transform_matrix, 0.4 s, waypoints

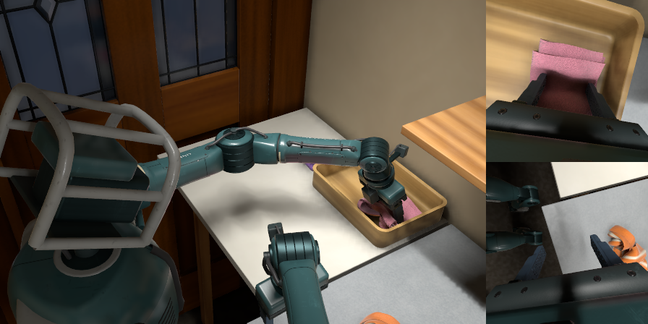R 343 -75 956, 12 25 -96, 96 21 17, 80. L 699 213 852, 38 10 -92, 24 -97 -1, 70. Base. Camera 107 -611 1731, 21 76 -61, 96 -27 0
right matrix: -0.242 0.963 0.121 0.343 0.947 0.207 0.245 -0.075 0.211 0.174 -0.962 0.956; gripper: 0.080
left matrix: 0.896 0.237 0.376 0.699 0.214 -0.972 0.103 0.213 0.390 -0.011 -0.921 0.852; gripper: 0.070
base: 0.000 0.000 0.000

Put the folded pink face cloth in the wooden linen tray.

right matrix: -0.243 0.962 0.121 0.344 0.947 0.208 0.245 -0.075 0.211 0.174 -0.962 0.956
left matrix: 0.900 0.237 0.367 0.699 0.216 -0.972 0.097 0.214 0.379 -0.008 -0.925 0.848; gripper: 0.085
